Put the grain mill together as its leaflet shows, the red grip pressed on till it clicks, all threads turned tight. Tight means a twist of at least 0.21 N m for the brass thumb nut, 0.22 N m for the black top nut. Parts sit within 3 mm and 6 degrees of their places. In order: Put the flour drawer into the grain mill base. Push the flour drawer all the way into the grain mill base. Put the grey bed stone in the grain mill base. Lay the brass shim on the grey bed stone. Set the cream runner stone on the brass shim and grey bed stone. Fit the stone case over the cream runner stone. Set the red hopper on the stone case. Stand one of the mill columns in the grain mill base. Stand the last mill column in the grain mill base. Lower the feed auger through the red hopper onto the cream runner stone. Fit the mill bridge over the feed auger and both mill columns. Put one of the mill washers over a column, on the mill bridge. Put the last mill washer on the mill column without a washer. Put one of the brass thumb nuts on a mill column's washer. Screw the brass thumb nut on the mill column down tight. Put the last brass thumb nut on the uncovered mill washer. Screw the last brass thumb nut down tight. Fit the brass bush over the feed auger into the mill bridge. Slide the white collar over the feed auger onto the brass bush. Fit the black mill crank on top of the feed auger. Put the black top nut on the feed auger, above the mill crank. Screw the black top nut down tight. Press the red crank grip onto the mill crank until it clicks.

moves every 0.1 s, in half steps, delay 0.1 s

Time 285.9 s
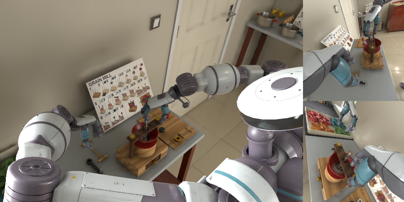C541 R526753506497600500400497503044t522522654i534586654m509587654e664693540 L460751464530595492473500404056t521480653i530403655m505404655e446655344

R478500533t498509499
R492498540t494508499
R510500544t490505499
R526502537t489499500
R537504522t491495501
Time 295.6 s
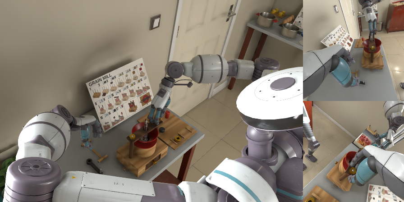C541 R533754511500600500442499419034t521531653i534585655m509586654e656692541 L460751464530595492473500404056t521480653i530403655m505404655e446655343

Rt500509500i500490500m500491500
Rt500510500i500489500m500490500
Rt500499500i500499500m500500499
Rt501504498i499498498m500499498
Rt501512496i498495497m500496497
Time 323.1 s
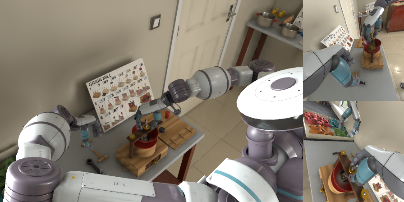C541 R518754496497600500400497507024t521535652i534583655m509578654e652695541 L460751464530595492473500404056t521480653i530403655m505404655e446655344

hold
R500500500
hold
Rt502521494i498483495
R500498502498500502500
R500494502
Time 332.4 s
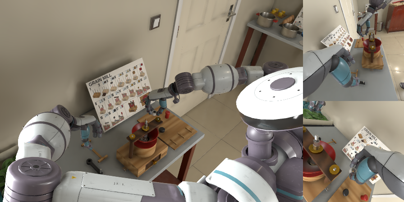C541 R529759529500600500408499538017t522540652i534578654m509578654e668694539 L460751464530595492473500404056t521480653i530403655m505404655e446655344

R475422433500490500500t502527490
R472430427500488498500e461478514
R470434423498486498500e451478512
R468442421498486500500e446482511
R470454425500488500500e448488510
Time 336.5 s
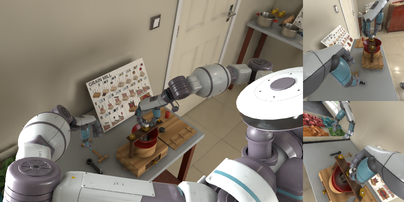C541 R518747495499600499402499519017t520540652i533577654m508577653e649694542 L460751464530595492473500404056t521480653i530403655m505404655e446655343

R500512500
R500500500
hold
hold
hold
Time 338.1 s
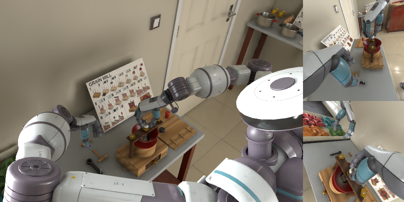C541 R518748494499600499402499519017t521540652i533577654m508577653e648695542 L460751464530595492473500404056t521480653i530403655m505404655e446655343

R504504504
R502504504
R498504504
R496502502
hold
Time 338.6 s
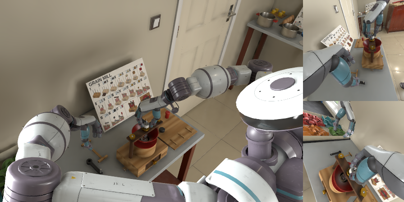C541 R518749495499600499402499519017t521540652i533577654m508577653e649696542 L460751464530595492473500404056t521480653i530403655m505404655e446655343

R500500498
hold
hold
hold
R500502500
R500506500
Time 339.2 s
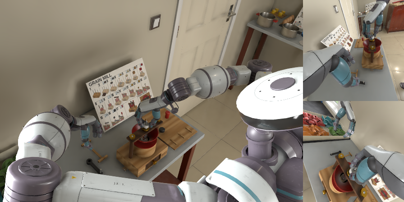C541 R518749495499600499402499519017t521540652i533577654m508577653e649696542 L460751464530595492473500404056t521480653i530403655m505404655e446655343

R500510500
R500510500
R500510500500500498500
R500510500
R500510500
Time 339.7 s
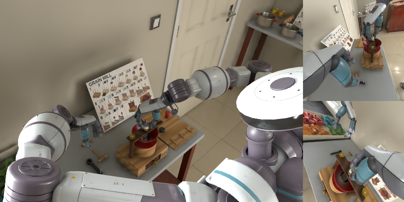C541 R518751495499600499402500519017t521540652i533577654m508577653e648697542 L460751464530595492473500404056t521480653i530403655m505404655e446655343

R502510498
R500500500
hold
hold
hold
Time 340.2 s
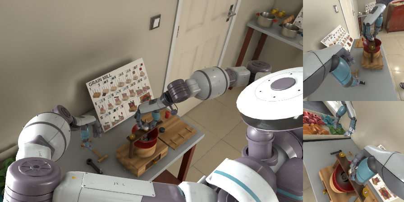C541 R518752495500600499402500519017t521540652i533577654m508577653e648697542 L460751464530595492473500404056t521480653i530403655m505404655e446655344

hold
hold
hold
R498502504
hold
R496502498
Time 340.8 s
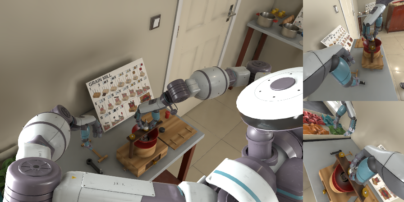C541 R518752495500600499402500519017t521540652i533577654m508577653e648697542 L460751464530595492473500404056t521480653i530403655m505404655e446655343

R498504494
R502504492
R506502494
R508502500
R508504504
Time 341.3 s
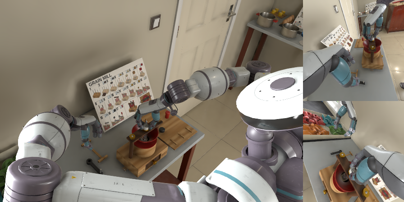C541 R518752494500600499402500520017t521540652i533577654m508577653e648697542 L460751465530595492473500404056t521480653i530403655m505404655e446655344

R506504506i497482493
R502504506
R498504506
R496502504
R500502500
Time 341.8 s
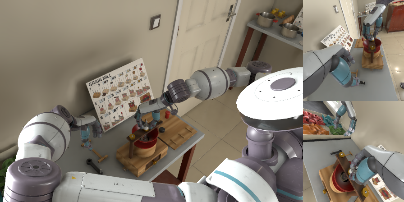C541 R518752495500600499402500519017t521540652i533577654m508577653e649697542 L460751464530595492473500404056t521480653i530403655m505404655e446655343

R502504498t503530488
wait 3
R500506500
R500508500
R500510500
R500500500t504532487i498482493m500485494
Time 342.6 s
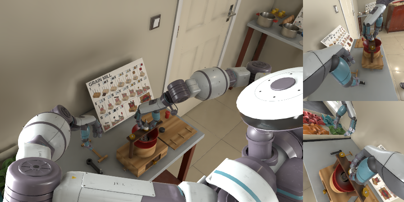C541 R518752495499600499402500519017t520540652i532577654m508577653e648698542 L460751464530595492473500404056t521480653i530403655m505404655e446655344

hold
hold
hold
hold
hold
R500502502t504531488m499486494
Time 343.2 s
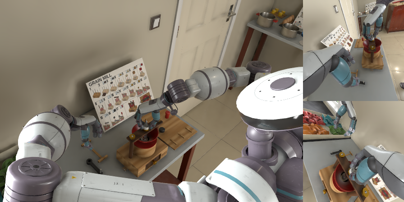C541 R518752494500600499402500519017t520540652i533577653m509577653e648698542 L460751464530595492473500404056t521480653i530403655m505404655e446655343

R498502506
R496502506t504530489i498483494
R494504498
R496504494t504529489m499487495
R502502492i497484494
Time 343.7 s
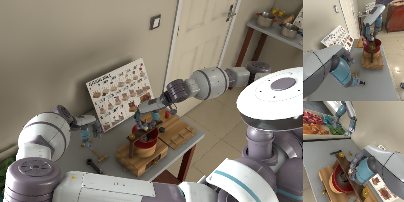C541 R517752495500600499402500520017t520540652i534576653m509577653e648698542 L460751464530595492473500404056t521480653i530403655m505404655e446655343

R508502492t504528490
R510504498
R510504502t504527490
R506502506
R502504508
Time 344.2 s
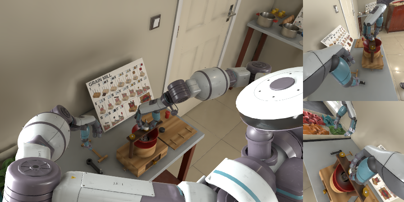C541 R518752494499600499402500519016t520540652i534577654m509578654e649698541 L459751464530595492473500404056t521480653i530403655m505404655e446655343

R498504508t504528490
R496504504
R498502500
R502502498
R502504498
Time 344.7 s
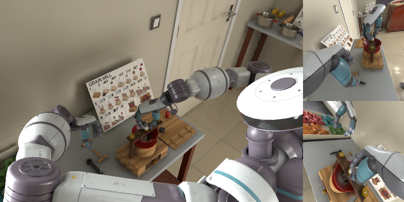C541 R518752495500600499402500519017t521540652i534577654m509577653e648698541 L460751464530595492473500404056t521480653i530403655m505404655e446655343

hold
hold
hold
R500506498
R500510498
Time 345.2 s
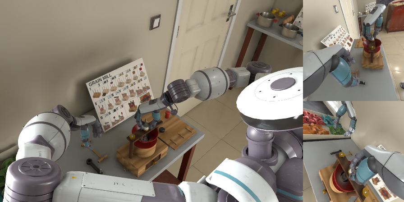C541 R518752495500600499402500520017t521540652i534577654m509577653e648698541 L460751464530595492473500404056t521480653i530403655m505404655e446655344

R500512498
R500500502
hold
hold
hold
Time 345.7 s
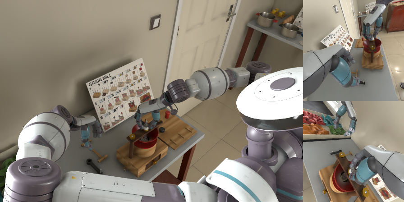C541 R518752495500600499402500519017t521540653i534577653m509577653e648698541 L460751464530595492473500404056t521480653i530403655m505404655e446655343

hold
hold
Lt500501500i500499500m500501499
Lt500508502i498491502m501513494
Lt500520502i495479501m501531476
Lt500527499i493476499m502538453
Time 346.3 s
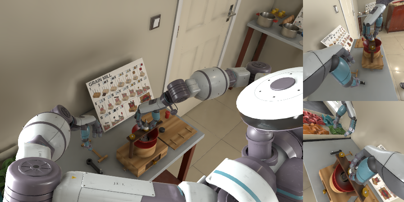C541 R518752495500600499402500519017t521540653i534577653m509577653e648698541 L460751464530595492473500404061t521486654i528396656m506413650e446655343

Lt500524497i494479496m502523455
Li497488497m502509471
Lm501501486
Lt501501500m500501493
Lm500500496
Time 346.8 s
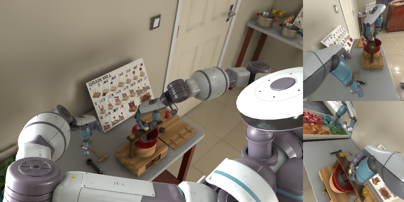C541 R518752495500600499402500519017t521540653i534577653m509577653e648698541 L460751464530595492473500404086t521514652i522370653m509445596e446655343

Rt502515496i498492498m500494498 L500504500t501497501i500503501
Rt500499500i500499500m500499500 L500512502502502504500t500493502i500506502m500500499
Ri500501500m500501500 L500520504502506506500t500491501i500509501
R502502500 L500526506502508508500t500489501i500510501
Rt500500499i500501500m500501500 L500532506504508510500t500490500i500510500
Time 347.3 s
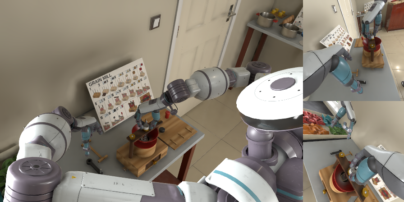C541 R518752495500600499402500519020t521537653i534578654m509578654e648698541 L460754465527596492470500405072t522505654i522380655m508445593e445656344

Ri500501500m500501500 L500536506507508512500t499490500i499510500
R500484500t500495500i500505500m500505500 L500538506507510512500t499491500i499510500
R500454500t500490501i500510500m500510500 L500538506507510512500t500491499i500510496
R507436518496496500500t500492501i499510500 L498538506507510512500t500491495i501510491
R518442545492488502500i500504501m500504501 L500538506507510512500t501491489i502509486
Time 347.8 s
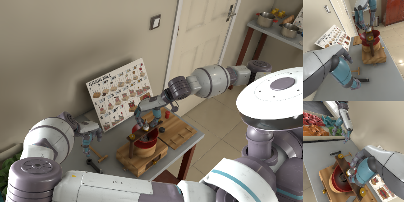C541 R518746495500600499402500519035t521531653i534586654m509586654e648697542 L459764467516599495462502408048t521489653i521397652m508445593e445659347

R532468577488480503500 L500540506507510512500t502491485i503509485
R543500596484474501500i500498500 L502540508507510512500t502493486i502509490
R547522606482472501500m500499500e573490484 L500538508507510512500t502493490i502509495
R545530608482472501500e555494487 L500540506507510512500t500492495i501508499
R543530608482472501500 L496540506509510512500t500490498
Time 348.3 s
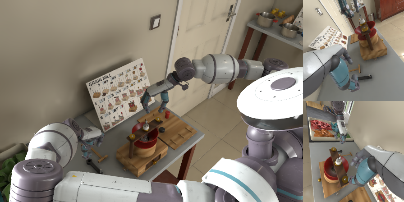C541 R527743516500599487400500498039t521528653i534588654m509588655e665691540 L459774469505600500453502412026t524475634i525413635m508445593e444664350

R543532606482472499500 L498542504509510512500t500500501i500502500m500500499
R541530602484472497500 L498540506509508512500t501495498i501508497m500500497
R541528598484474495500 L500540506508508510500t500500499i500501500m500501500
R532524579488478497500 L500542506508510510500t500496500m500500501
R520516549492486496500 L498540506508510510500t500495499i500503499m501500500
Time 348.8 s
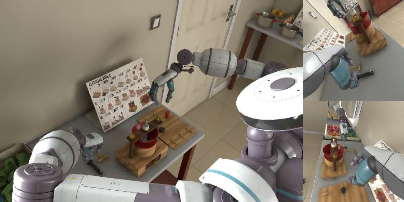C541 R538750543507596472403500474039t521528653i534587654m509588655e668695539 L458785470496600507446504416015t524468633i526419634m508446592e444671352

R509508522498492498500 L498540506509510512500t501488496i502512495m500500496
R502502506500496498500 L500540504511510512500t499500500i500498501m500500501
L500540504510510510500
R500500500 L500540504510510510500t499506503
L498540506510510510500t500502501
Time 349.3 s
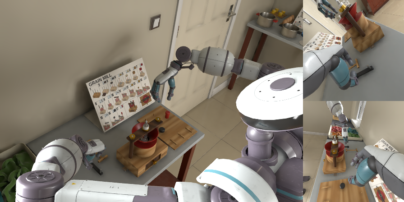C541 R540751547509595470405500469039t521528653i534588654m509588655e665697539 L457795472487598516438505422012t524465633i526419635m509446593e444679353

L498538506508508508500
L498532504508506508500
L500526502508506506500
L500520502506504504500
L500514500504504504500
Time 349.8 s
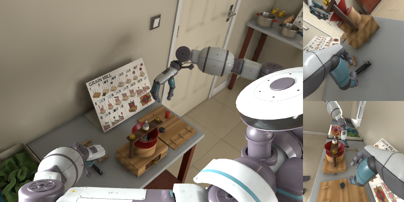C541 R540751548510595470405500469039t521528653i534588654m509588655e665697539 L457804474482596524432506427014t524466633i526417635m509446593e444688352

L500506502
L500504500
hold
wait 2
L500502500
L500506500
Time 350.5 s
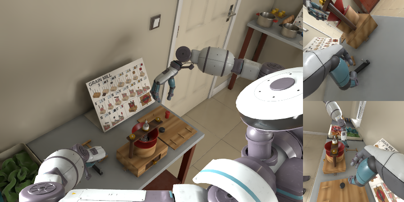C541 R540751548510595470405500469039t521528653i534588654m509588655e665697539 L457805474481595525431506428014t524466633i526417635m509446593e444691352

L500510500
L500512500
L500512500
L502512500
L502510500
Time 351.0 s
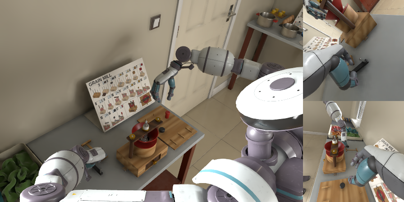C541 R540751548510595470405500469039t521528653i534588654m509588655e665697539 L456808474481595525431506428014t524466633i526417635m509446593e445693352

L502510502
L500510502
L500512500
L498510500
L500508500
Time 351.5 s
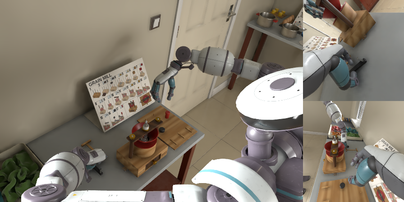C541 R540751548510595470405500469039t521528653i534588654m509588655e665697539 L457811474481595525431506428014t524466633i526417635m509446593e445695353

L500506500
L500506500
L500506500
L500500500
hold
hold
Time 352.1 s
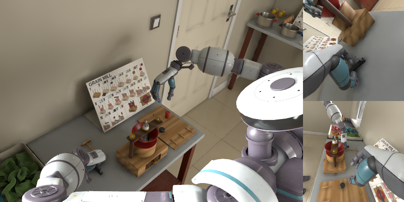C541 R540751547510595470405500469039t521528653i534588654m509588655e665697539 L457812474481595525431506428014t524466633i526417635m509446593e445696353

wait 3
L500502500i500501500
Lt500496500i500504500
Lt500495500i500505500
Li500505500
L500502500i500505500
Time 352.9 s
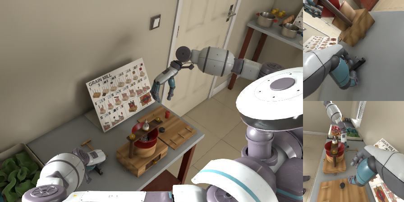C541 R540751547510595470405500469039t521528653i534588654m509588655e665697539 L457812474481595525431506428009t524463633i526421635m509446593e445696353

Li500505500
Lt500504500i500505500
Li500505500
Li500505500
Li500505500
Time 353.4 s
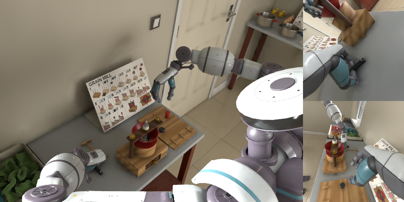C541 R540751548510595470405500469039t521528653i534588654m509588655e665697539 L457812474481595526431506428007t524464633i527427635m509446593e445696353

Li500505500
L500504498t500498500i500501500
Lt501494498i501503498m500500497
Lt501490497i501506496m500501496
Lt501491496i502508495m500501496
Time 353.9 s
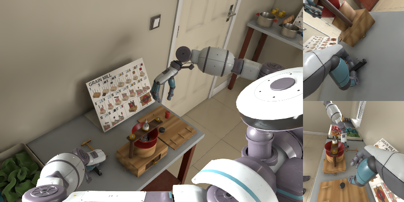C541 R540751547510595470405500469039t521528653i534588654m509588655e665697539 L457812474481595525431506428005t524464633i527431635m509446592e445696353

Lt501490496i502510495m500500496
Lt501490497m500500496
Lm500500496
Lm500500496
hold
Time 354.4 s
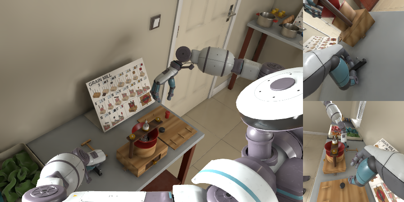C541 R540751547510595470405500469039t521528653i534588654m509588655e665697539 L457812474481595526431506428003t524462633i528431635m509446586e445696353

Lm500500496
hold
hold
Lm500499498e500494508
Le499480518
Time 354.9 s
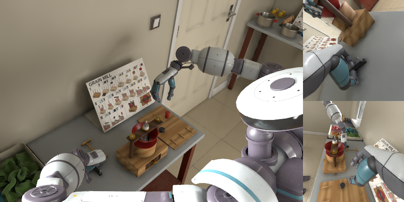C541 R540751547510595470405500469039t521528653i534588654m509588655e665697539 L457812474481595526431506428003t524462633i528431635m509446580e445696353

Le497470526
Le497468528
L500504500498502500500e497468528
Le499472528
Le501474526
